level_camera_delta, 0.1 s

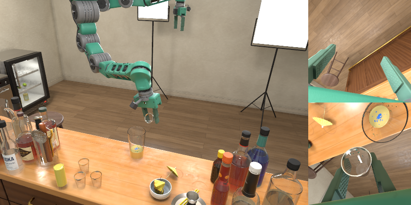R 6 538 901, 22 98 1, -85 19 48, 41. L 182 227 1702, 0 100 0, 32 0 -95, 104. Base. Camera 727, 1 44 90, 100 -2 0

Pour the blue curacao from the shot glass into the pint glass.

R511514488469494513490 L500500500 B500500500
